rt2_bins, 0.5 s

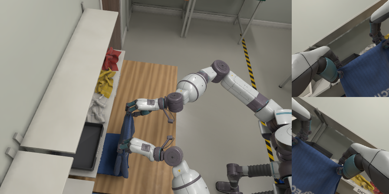R 988 -100 1166, 63 6 -78, 77 7 63, 1, tips 25 51 152, 29 74 155, 6 70 153. L 987 107 1166, 63 -5 -78, -77 6 -63, 1, tips 21 -50 151, 30 -72 154, 5 -72 154. Base. Camera 908 517 2194, 1 -59 -81, -99 -10 7

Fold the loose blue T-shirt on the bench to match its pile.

0 93 128 90 129 120 128 255 128 128 128 128 128 128 128 128 128 93 128 90 127 121 128 255 128 128 128 128 128 128 128 128 128 128 128 128
